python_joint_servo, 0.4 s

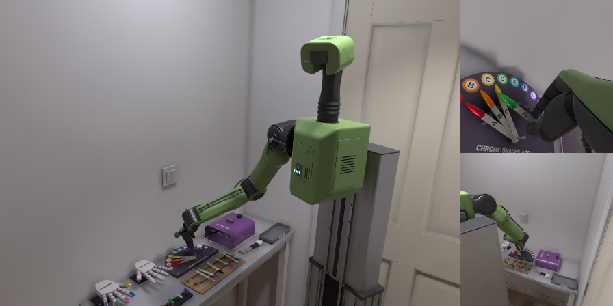R joints -10 38 78 -83 83, 274 -537 82, -30 -1 -96, 6 -100 0, 1, tips 15 35 124, 16 57 125, 6 44 72, -10 40 64. Torso joints 911. Base. Camera 802 750 902, -47 -84 -26, -88 48 3
arm.servo_j([-0.166, 0.661, 1.369, -1.442, 1.445])
arm.gripper.move(0.001)
arm.move_thumb(0.015, 0.035, 0.124)
arm.move_index(0.016, 0.057, 0.125)
arm.move_middle(0.006, 0.044, 0.072)
arm.move_ring(-0.010, 0.040, 0.064)
torso.move(0.911)
base.move(0.000, 0.000, 0.000)

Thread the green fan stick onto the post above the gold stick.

arm.servo_j([0.124, 0.608, 1.019, -1.673, 1.742])
arm.gripper.move(0.000)
arm.move_thumb(0.015, 0.036, 0.123)
arm.move_index(0.016, 0.056, 0.125)
